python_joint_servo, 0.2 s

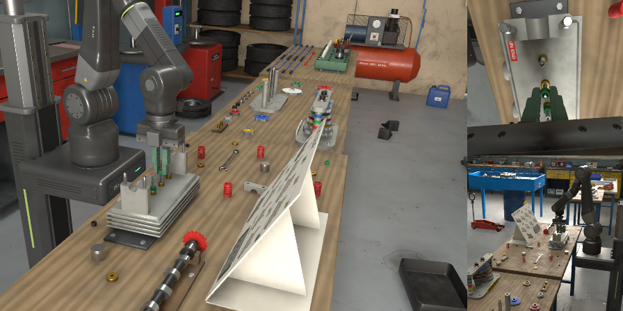R joints 16 21 114 0 44 74, 357 -152 928, 0 0 -100, 100 1 0, 13. Torso joints 445. Base. Camera 797 -1052 1400, -25 88 -40, 96 29 5
arm.servo_j([0.273, 0.374, 1.996, -0.004, 0.770, 1.291])
arm.gripper.move(0.013)
torso.move(0.445)
base.move(0.000, 0.000, 0.000)

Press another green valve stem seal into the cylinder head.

arm.servo_j([0.271, 0.375, 1.996, -0.004, 0.768, 1.292])
arm.gripper.move(0.000)
